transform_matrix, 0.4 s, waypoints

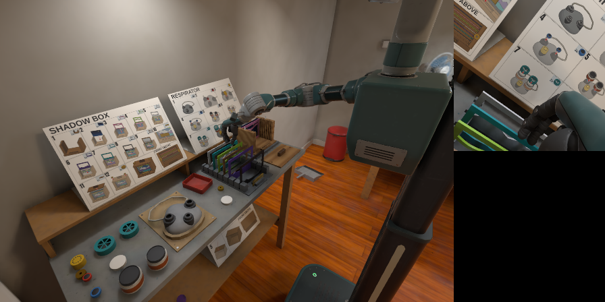R 575 32 1004, 8 0 -100, 100 -4 8, 10, tips 15 34 125, 24 59 126, 7 60 125, -10 40 66, -21 39 60. Base. Camera 24 702 1447, 56 -66 -50, -77 -63 -4
matrix: 0.042 0.996 0.078 0.575 0.999 -0.042 -0.004 0.032 0.000 0.078 -0.997 1.004; gripper: 0.010; thumb: 0.015 0.034 0.125; index: 0.024 0.059 0.126; middle: 0.007 0.060 0.125; ring: -0.010 0.040 0.066; little: -0.021 0.039 0.060
base: 0.000 0.000 0.000

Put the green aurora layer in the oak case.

matrix: 0.042 0.998 0.049 0.574 0.999 -0.042 0.000 0.033 0.002 0.049 -0.999 0.965; thumb: 0.015 0.035 0.125
